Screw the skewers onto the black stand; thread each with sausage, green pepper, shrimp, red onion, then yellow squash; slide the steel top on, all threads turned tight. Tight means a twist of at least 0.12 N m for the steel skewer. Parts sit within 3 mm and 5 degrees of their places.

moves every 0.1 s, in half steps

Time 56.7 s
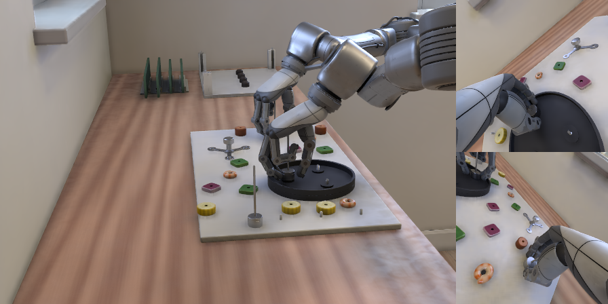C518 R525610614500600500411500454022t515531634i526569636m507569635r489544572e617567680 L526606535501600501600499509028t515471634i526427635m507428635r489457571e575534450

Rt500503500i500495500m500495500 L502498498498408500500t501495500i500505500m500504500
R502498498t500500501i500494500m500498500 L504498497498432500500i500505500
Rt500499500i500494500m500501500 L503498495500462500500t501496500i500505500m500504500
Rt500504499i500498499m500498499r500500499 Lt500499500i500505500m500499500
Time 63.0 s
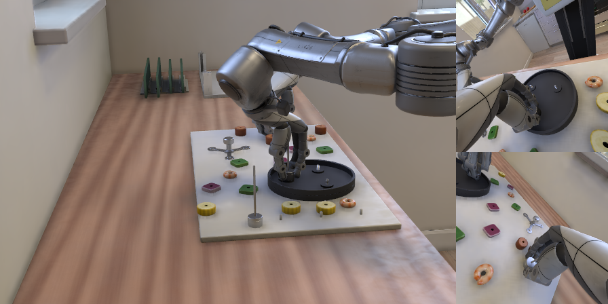C518 R525611614501600500411501454017t516533634i525565635m507566635r489546560e617567680 L526607535499600500428500431015t516466634i526435635m506433635r489453561e571545464

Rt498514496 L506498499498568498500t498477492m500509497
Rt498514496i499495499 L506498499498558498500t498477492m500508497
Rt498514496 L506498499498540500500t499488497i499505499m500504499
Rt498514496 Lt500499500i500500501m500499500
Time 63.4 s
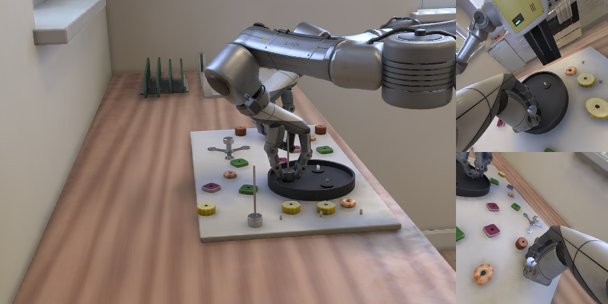C518 R525611614501600500411500454017t516532634i525565635m507566635r489546560e617567680 L526607534500600500407500464016t516467634i525434635m506434635r489453561e570546477

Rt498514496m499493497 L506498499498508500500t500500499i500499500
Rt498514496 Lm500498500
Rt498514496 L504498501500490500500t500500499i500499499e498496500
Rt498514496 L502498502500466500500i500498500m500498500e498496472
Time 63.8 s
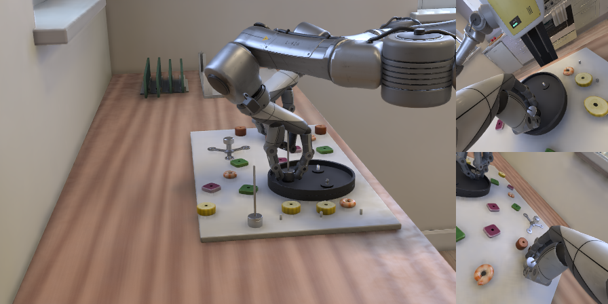C518 R525610614500600500411500454017t516533634i525566636m506566635r489546560e617568680 L526607534500600500407500464020t515469634i525433635m506432635r489453561e570546478

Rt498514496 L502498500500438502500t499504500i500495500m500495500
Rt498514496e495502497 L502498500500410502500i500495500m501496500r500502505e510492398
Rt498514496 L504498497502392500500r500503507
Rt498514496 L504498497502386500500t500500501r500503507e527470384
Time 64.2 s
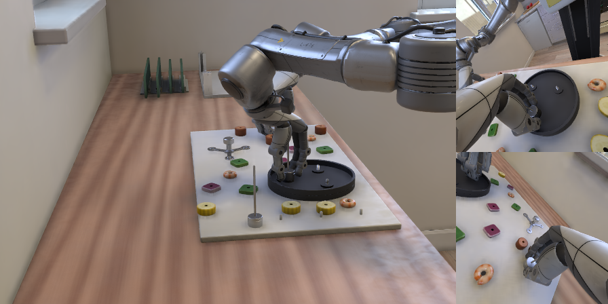C518 R525610614500600500411500454017t516533634i525566636m506566635r489546560e617567680 L526607535499600498443498418028t515472634i525428635m506428635r489455565e572543458

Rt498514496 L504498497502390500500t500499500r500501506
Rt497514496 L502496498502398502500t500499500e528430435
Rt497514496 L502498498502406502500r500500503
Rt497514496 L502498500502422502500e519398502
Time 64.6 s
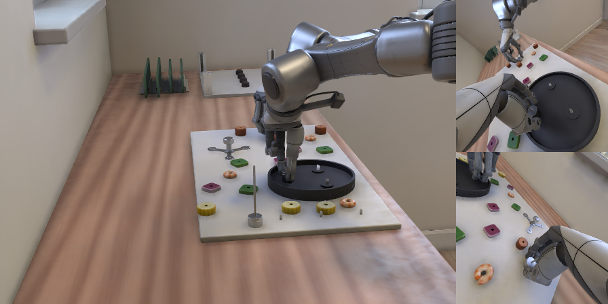C518 R525610614500600500411500454017t516533634i525566636m506566635r489546560e617567680 L526607535500600498514498401028t515472634i525428635m507428635r489457571e577529444

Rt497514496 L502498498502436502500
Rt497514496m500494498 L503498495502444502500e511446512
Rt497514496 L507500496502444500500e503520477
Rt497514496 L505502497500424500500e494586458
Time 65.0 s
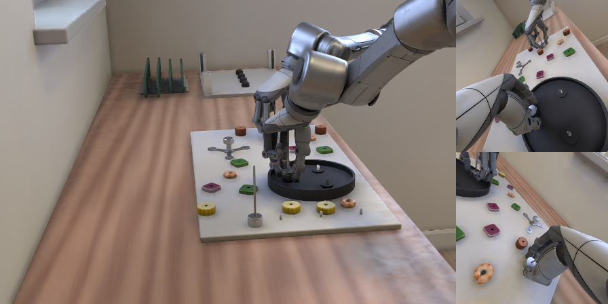C518 R525610614500600500411500454017t516533634i525566636m507566635r489546560e617567680 L527607535501600499555498417028t515472634i525428635m507428635r489457571e580518444

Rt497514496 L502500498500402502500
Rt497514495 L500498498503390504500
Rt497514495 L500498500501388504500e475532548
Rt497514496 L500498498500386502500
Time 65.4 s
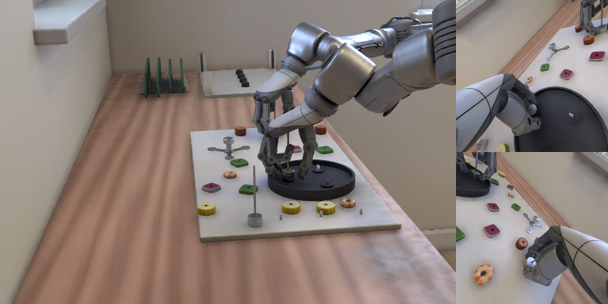C518 R525610614500600500411500454017t516533634i525566636m507566635r489546560e617567680 L526607535501600500597499476028t515472634i525428635m507427635r489457571e576531446

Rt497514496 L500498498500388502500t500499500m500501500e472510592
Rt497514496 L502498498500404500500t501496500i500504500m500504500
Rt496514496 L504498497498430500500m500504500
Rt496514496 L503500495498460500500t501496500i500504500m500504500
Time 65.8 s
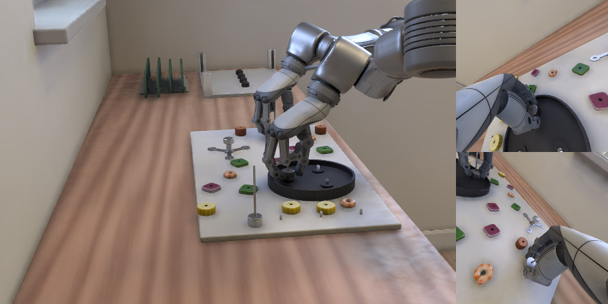C518 R525611614500600500411500454017t516532634i525565635m507566635r489546560e617567680 L526606535501600500591499542022t515469634i525430635m507430635r489457571e572533461

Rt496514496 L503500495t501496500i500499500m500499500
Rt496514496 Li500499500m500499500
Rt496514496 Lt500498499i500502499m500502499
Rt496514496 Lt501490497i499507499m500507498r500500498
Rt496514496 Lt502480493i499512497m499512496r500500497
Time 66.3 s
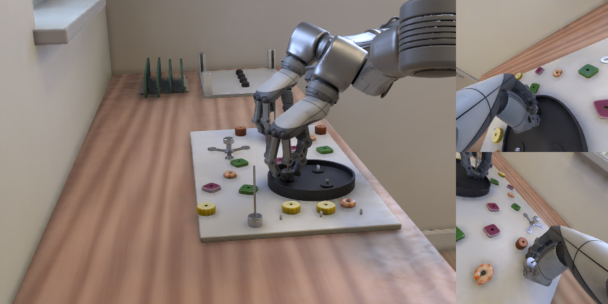C518 R525611614500600500411500454017t516532634i525565635m507566635r489546560e617567680 L526606535501600499587500549018t516466634i525431635m507431635r489457570e571533463

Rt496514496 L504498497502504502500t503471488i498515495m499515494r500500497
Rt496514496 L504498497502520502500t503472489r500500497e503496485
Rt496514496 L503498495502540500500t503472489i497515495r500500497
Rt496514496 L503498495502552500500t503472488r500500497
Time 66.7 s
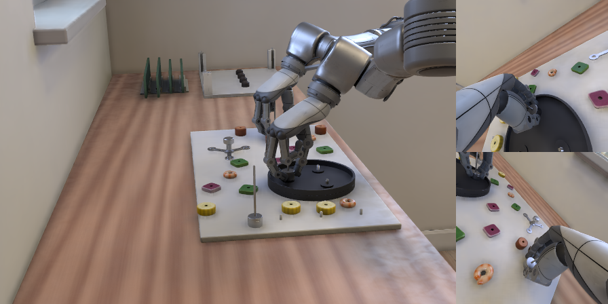C518 R525610614500600500411500454017t516532634i525565636m507566635r489546560e617567680 L526606535501600499595499532016t516465634i525432635m506433635r489457566e572532460

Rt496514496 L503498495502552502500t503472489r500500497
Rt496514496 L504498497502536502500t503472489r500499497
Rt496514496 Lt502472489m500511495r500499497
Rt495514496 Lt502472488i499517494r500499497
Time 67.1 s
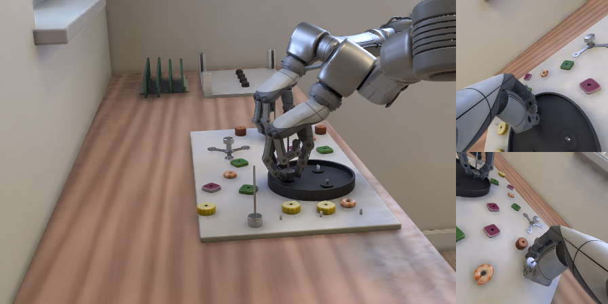C518 R525610614500600500411500454017t516532634i525565635m507566635r489546560e617567680 L526607535501600499599500514015t516464633i524431636m506434634r489456563e574532454

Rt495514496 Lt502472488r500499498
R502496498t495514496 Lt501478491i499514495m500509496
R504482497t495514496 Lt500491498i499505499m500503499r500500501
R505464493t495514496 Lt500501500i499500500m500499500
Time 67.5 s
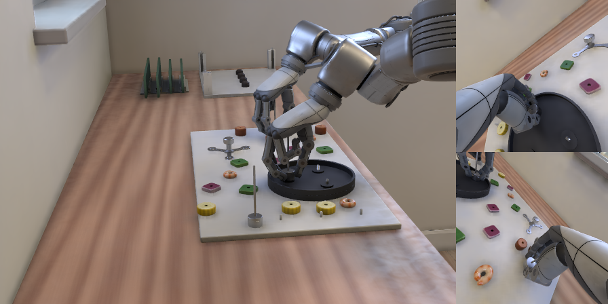C518 R525609614501600500411501454017t516532634i525565636m507566635r489546560e617567680 L526607535501600499599500514016t516465634i525431636m505434635r489455562e574532454

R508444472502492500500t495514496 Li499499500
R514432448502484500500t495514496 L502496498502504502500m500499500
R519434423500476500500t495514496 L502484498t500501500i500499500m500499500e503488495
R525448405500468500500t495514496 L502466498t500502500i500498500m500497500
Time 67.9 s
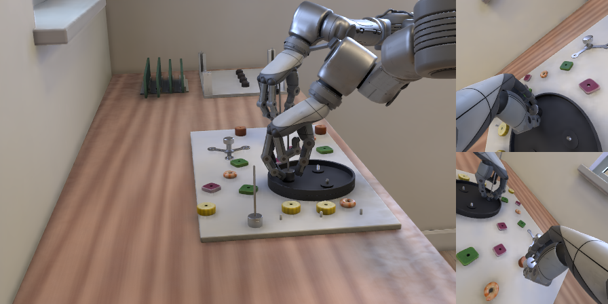C518 R528596602501600501418501443017t516532634i525565636m507566635r489546560e611563678 L526605534500600499599500512021t516467634i524428636m505432635r489455562e574531454

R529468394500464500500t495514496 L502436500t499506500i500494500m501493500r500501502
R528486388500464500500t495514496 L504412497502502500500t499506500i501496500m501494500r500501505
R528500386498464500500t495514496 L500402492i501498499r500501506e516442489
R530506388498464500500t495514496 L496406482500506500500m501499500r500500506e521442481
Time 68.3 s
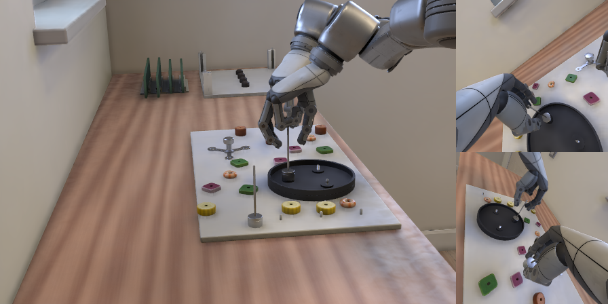C518 R533594579500600501436501423017t516532634i525565636m507566635r489546560e599566669 L526587534500600500599500511031t515473634i525425635m506426635r489457568e577521451

R530508388500462498500t495514496 L486418464500514500500i501501500r500500504
R530508386500462498500t495514496 L478432441500522500500
R528508388500464500500t495514496 L469458417500528500500
R526508397498468500500t495514496 L464482403500534500500r500500501
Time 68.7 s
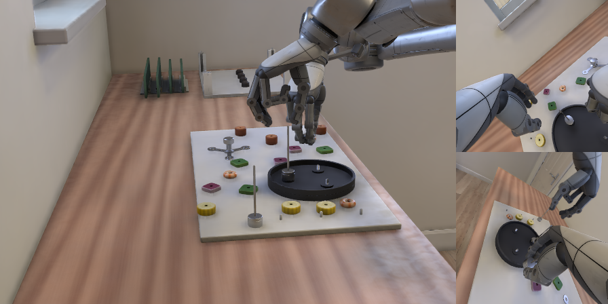C518 R539596556500600502459502409017t516532634i525565636m507566635r489546560e586570656 L520576520500600500600500493032t515473634i526425636m507426635r489457571e583514439

R522504420498474500500t495514496 L461504400500536500500e540516416
R515502446498482500500t495514496 L461518402502536500500
R509500474t495514496 L465524407500536500500
R504498491t495514496 L466524413500534500500
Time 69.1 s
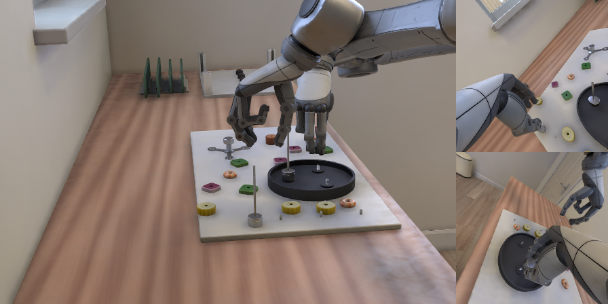C518 R542597545500600501469501405017t516532634i525565636m507566635r489546560e580572647 L512579500501600500594499467032t515473634i526425636m507426635r489456571e591519423

Rt495514496 L473516430500526502500
R502498502500498500500t495514496 L482510453500516502500
Rt495514496 L493504477500508500500
R502498502500500500500t495514496 L499500494
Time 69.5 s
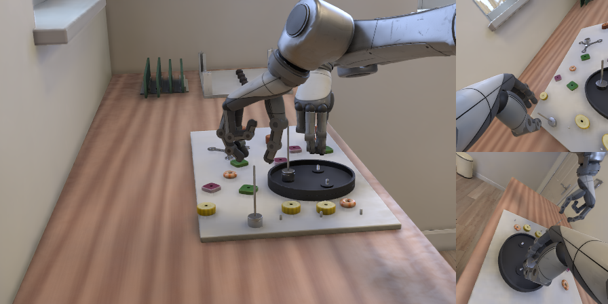C518 R542597545500600501470501405017t516532634i525565636m507566635r489546560e580572647 L509582491501600500590499457032t515473634i526425636m507426635r489456571e595522418

Rt495514496
Rt495514496
Rt495514496
Rt495514496
Rt495514496
R500498502t495514496 L502498502
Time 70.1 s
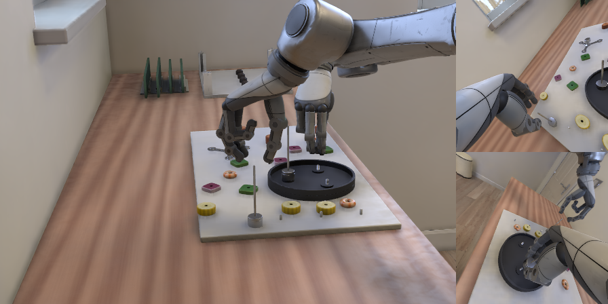C518 R542597546500600501470501405017t516532634i525565636m507566635r489546560e580572647 L508582492501600500590499457032t515473634i526425636m507426635r489456571e595522418

Rt494514496
Rt494514496
Rt494514496
Rt494514496
R504506499t494514496
R504520499t494514496
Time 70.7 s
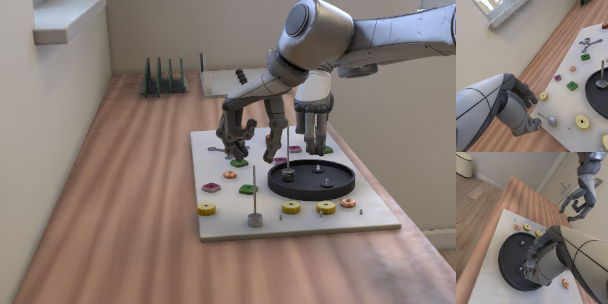C518 R542598546500600501469501405017t516532634i525565636m507566635r489546560e580573647 L508582492501600500590499457032t515473634i526425636m507426635r489456571e594522418

R504530499t494514496
R502532502t494514496
R502526502t494514496
R504522499t494514496
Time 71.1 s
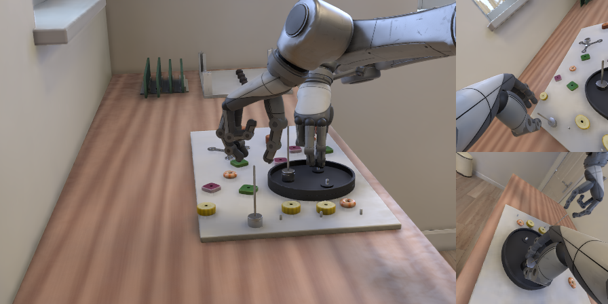C518 R542605546501600501470501405017t516532634i525565636m507566635r489546560e582576647 L508582492501600500590499457032t515473634i526425636m507426635r489456571e594522418

R504514499t494514496
R502506500t494514496
Rt494514496
R502502500500500500500t494514496
Rt494514496 L500500500
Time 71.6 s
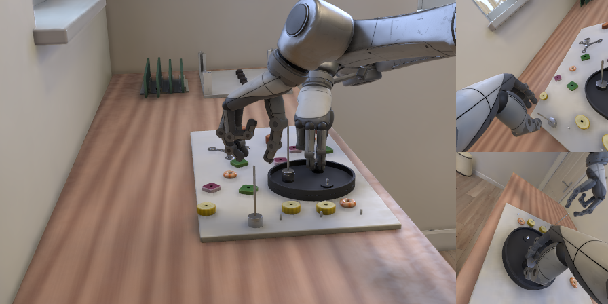C518 R542606546500600501469501405017t516532634i525565636m507566635r489546560e582578648 L508582492501600500590499457032t515473634i526425636m507426635r489456571e594522418

Rt494514496
R502500500500510498500t495519494i499492498m500492497
R502500502500530500500t495520493i499492497m500491496
R502502502500554500500t496522493i499491497m500490496
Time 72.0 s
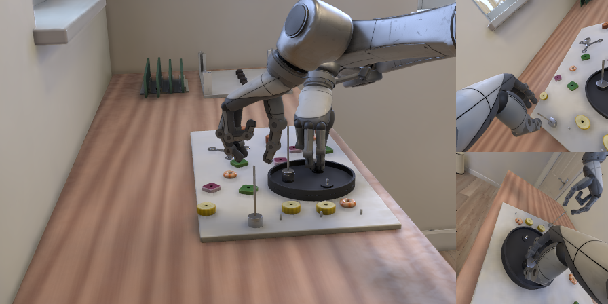C518 R542606546500600500461500408016t516532634i526565636m507565635r489546560e583579648 L508582492501600500590499457032t515473634i526425636m507426635r489456571e594522418

R502502502500580500500t495521493
R502500500500596498500t495521493
R502500500500602498500t495521493
R502500500500604500500t495521493
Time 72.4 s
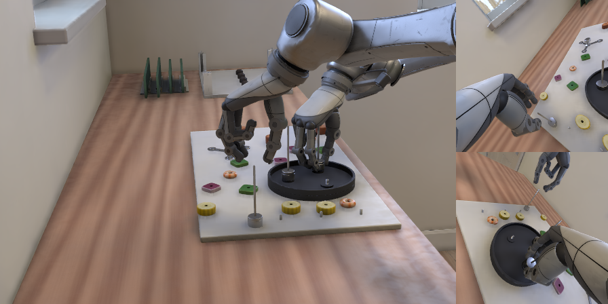C518 R542606546501600500414501450016t516533634i526565635m507565635r489546560e581586640 L508582492501600500590499457032t515473634i526425636m507426635r489456571e594522418

R504500499500604500500t495521493e465516417
R504500499500594500500t495521493e460488426
R502500500500574500500t495521493e459456451
R502500500500550500500t497512497i499495499m500495498e463434479
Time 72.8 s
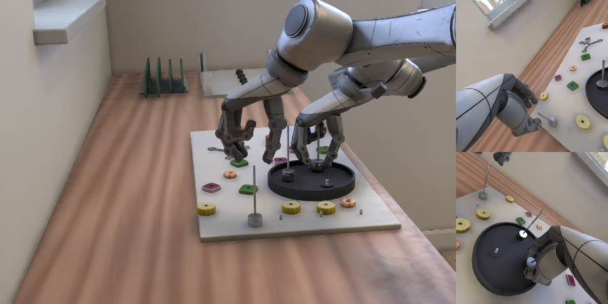C518 R542606546500600500401500513016t516533634i526564635m507565635r489546560e574584626 L508582492501600500590499457032t515473634i526425636m507426635r489456571e594522418

R502500500500526500500t500501500i500499500m500499500e475442497
Rt500499500i500501500m500501500
L502498502
R502500502498490500500t500500499i500502500m500501500e501482516
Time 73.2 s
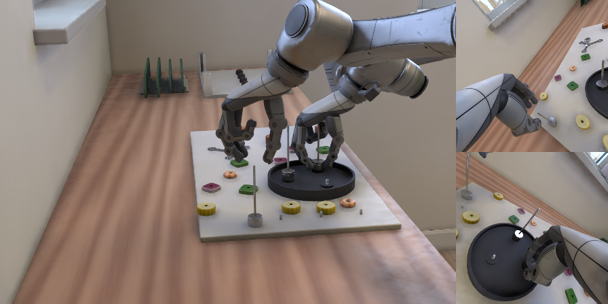C518 R542606546500600501403500524019t515530634i526566635m507567635r489546560e570577626 L508582492501600500590499457032t515473634i526425636m507426635r489456571e594522418

R504500501498468500500t500500499m500501500e505458542
R504500501500440500500t499497500i500504500m500504500
R502498502500414498500t499496500m500505500e529462584
R502498502498398498500
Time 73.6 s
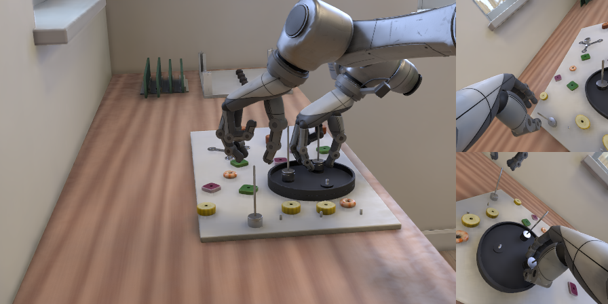C518 R542607546501600501401501486025t515528634i526569635m507570635r489546560e573569637 L508582492501600500590499457032t515473634i526425636m507426635r489456571e594522418

R502498502498390500500t500499500i500504500r500498505
R502498502498388500500t500502500i499503500
R502498502498388500500r500499507
R500498502498390498500r500499506
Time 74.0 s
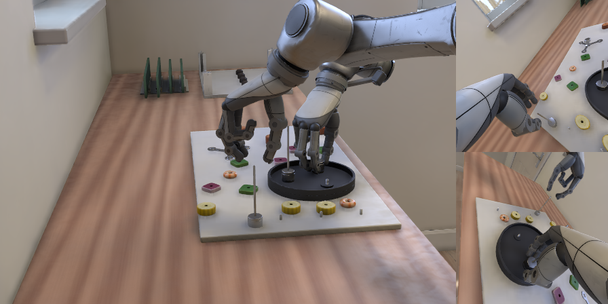C518 R542607546501600502441502419028t515528634i526572635m507572635r489544565e580560651 L508582492501600500590499457032t515473634i526425636m507426635r489456571e594522418

R498498502498394498500r500499505
R498496500498396498500r500499504
R500496500498392498500
R500496500498390498500
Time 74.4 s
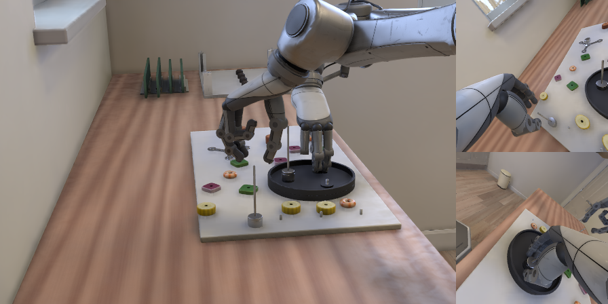C518 R542607546499600502514502401027t515529634i525573635m507573635r489543571e576552647 L508582492501600500590499457032t515473634i526425636m507426635r489456571e594522418

R502496500497388496500e452510416
R502496500499388496500e452500408
R502496498500388498500
R502496498500398498500t500501500i500497500m500497500
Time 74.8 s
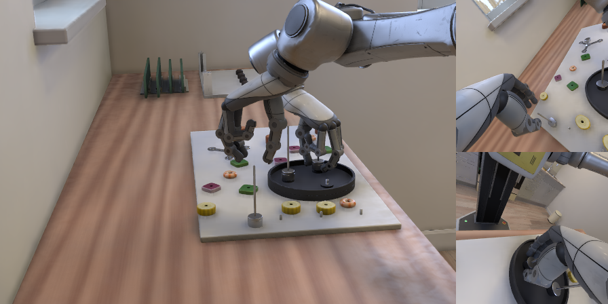C518 R542606546498600500581502441027t515529634i525573635m507573635r489543571e567552630 L508582492501600500590499457032t515473634i526425636m507426635r489456571e594522418

R502496498502418498500t501504500i500495500m500495500
R500496500502442498500i500495500e481498439
Ri500495500m500495500
R502498500502490500500t500498500i500494500m499500500
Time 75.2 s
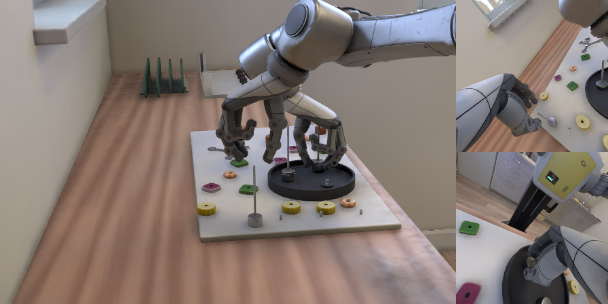C518 R542606546499600499598501480020t515532634i526568636m507568636r489543571e564553620 L508582492501600500590499457032t515473634i526425636m507426635r489456571e594521418

R502498500502498500500t500504499i500497499m500497499r500500499
Rt501513496i499494497m500494497r500500497
R500498500502508500500t502521494i498491496m500490496
R502498500500528500500t502519494i498490496r500500497
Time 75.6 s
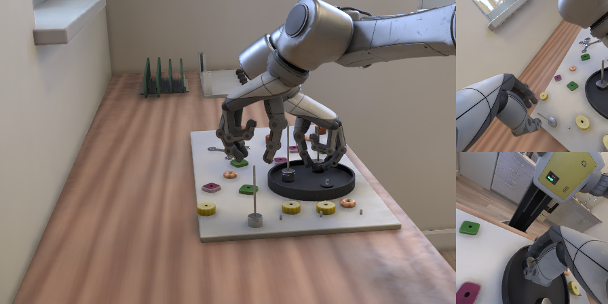C518 R542606546499600500598501479017t516533633i526566635m507567635r489543569e564553619 L508582492501600500590499457032t515473634i526425636m507426635r489456571e594522418

R502498502500554500500t501519494i498490497m499490496r500500497
R502498502502584500500t501519494r500500497e521498563
R502498502502602500500t501519494r500500497
R502498502500608500500t501519494r500501497
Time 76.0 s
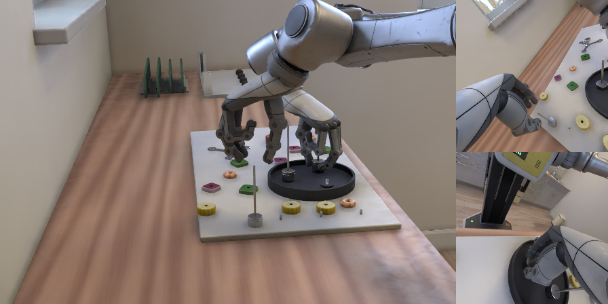C518 R542606546499600501572502431016t516533634i525566635m506566635r489544566e568552633 L508582492501600500590499457032t515473634i526425636m507426635r489456571e594522418

R500498502498610498500t501519494r500501497e541480581
R500500502498612500500t501519494r500501497 Le497498505
R500500502500608500500t501519494r500501497e537480560 Le495498505
R502498502498604500500t501518494e529514543 Le495502503
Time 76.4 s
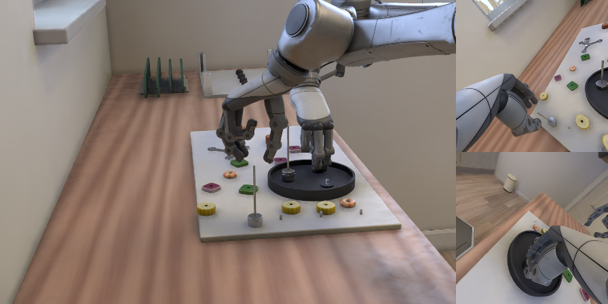C518 R542606546500600502502502400016t516534634i526566635m506566635r489545562e577547649 L508581492501600500590499457032t515473634i526425636m507426635r489456571e595521418

R502500500498602500500t501518494r500501499e522554526
R502498500498604500500t501518494r500502499
R502498500498608500500t501519494m500492497
R502498500498610500500t500519494
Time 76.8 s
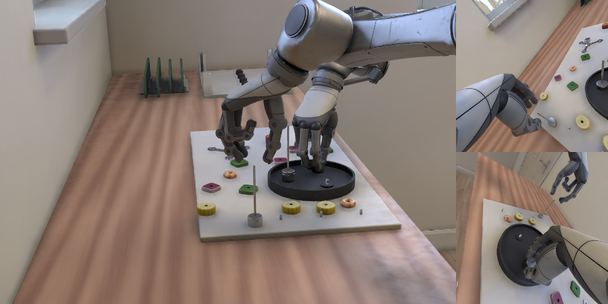C518 R542606546501600501433501426016t516534634i526566635m506566635r489547560e579558651 L508582492501600500590499457032t515473634i526425636m507426635r489456571e594522418

R502498500498610502500t500519494
R502498500500610502500t500519494e455526419
R502498500500606500500t500519494
R502498500500586502500t500519494e461500420
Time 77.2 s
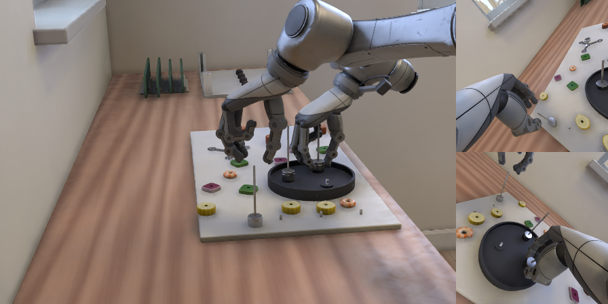C518 R542606546501600500400501495016t516533634i525566635m506566635r489547560e571565636 L508582492501600500590499457032t515473634i526425636m507426635r489456571e594522418

R502498500500562502500t500514496i499494498m500494498e471480441
R502498502500534502500t500504499i500498499m500498499e482468471
Rt500499500i500501500m500501500
R502498502500502500500
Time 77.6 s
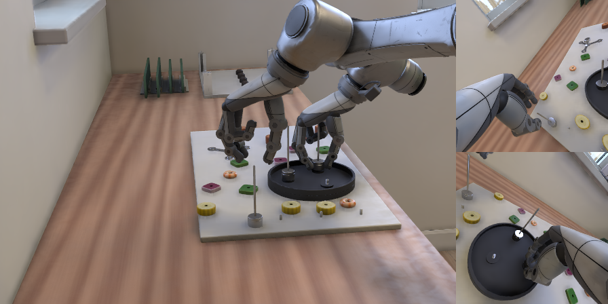C518 R542606546500600500403500524018t516532634i526566635m506567635r489547560e567560629 L508582492501600500590499457032t515473634i526425636m507426635r489456571e594522418

R502498502500496500500t500499500i500501500m500501500e500490502
R502498502500476500500i500501500m500501500e507476523
R502498502498450500500t500497500i500504500m500504500
R502498502498422500500
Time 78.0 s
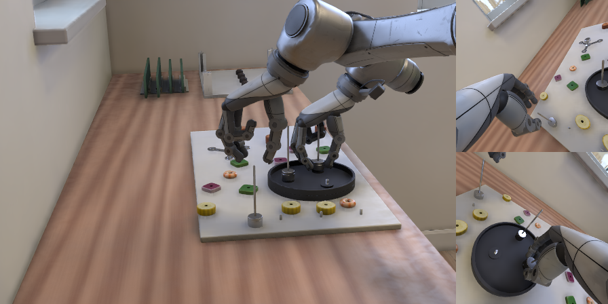C518 R542606546501600501400501507022t515531634i526568635m506569635r489547560e569556633 L508582492501600500590499457032t515473634i526425636m507426635r489456571e594522418

R502498502498402500500
R502498502498392500500i500502500m500502500r500498505
R503498504498390500500
R500498502498392500500r500499506
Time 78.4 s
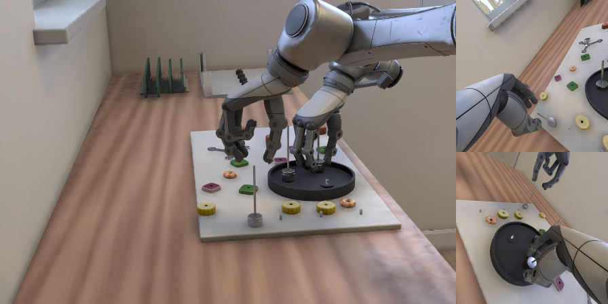C518 R542606546501600502422502437027t515528634i526572635m506572635r489545564e577551649 L508582492501600500590499457032t515473634i526425636m507426635r489456571e594522418

R500498502498394500500i500501500m501501500r500499506
R500498502498400498500r500499505
R498498502498406498500r500498504
R498498500498406498500e477496466
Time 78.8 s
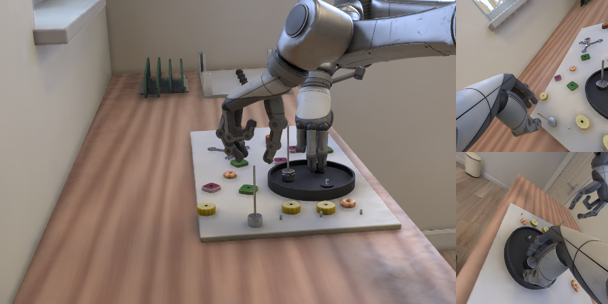C518 R542607546500600502483502401028t515528634i526573635m507573635r489544570e578540650 L508582492501600500590499457032t515473634i526425636m507426635r489456571e594522418

R500498500498400498500
R500498500497394496500r500500501
R502496498499390496500
R502498498499388496500
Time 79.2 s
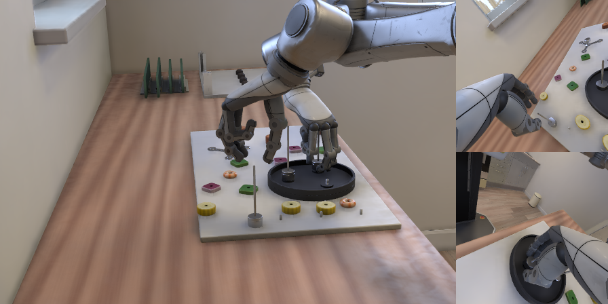C518 R542606546498600501555502416028t515528634i526573635m507573635r489543571e571546639 L508582492501600500590499457032t515473634i526425636m507426635r489456571e594522418

R502498498502388498500e454518397
R502498500502402498500t500503500i500497500m500497500 Le497496505
R502498500504422497500t501504500i500496500m500495500
R502498500502448498500i500496500
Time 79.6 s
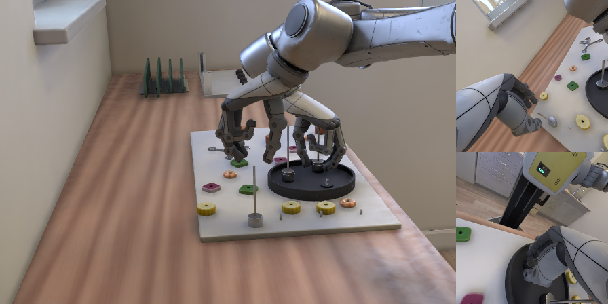C518 R541606546499600499596501470024t515530634i526570635m507571635r489543571e564548622 L508582492501600500590499457032t515473634i526425636m507426635r489456571e595521418

R502498500502476498500t501504500i500496500m500495500
Ri500496500m500501500
Rt500499500i500498500
Rt500506498i499497499m499496498r500500499
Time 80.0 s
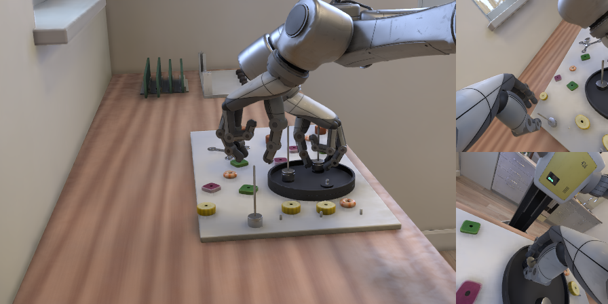C518 R542606546499600499598501481021t515532634i526568636m507570635r489543571e563548619 L508582492501600500590499457032t515473634i526425636m507426635r489456571e595521418

R502500502502512500500t501514496i498494498m499491497r500500497
R502500502502532500500t502521493i498490496m499489496
R502498502502560500500t502520494r500500497
R502498502500588500500t501513496i499493498m500494498r500500497e524498569
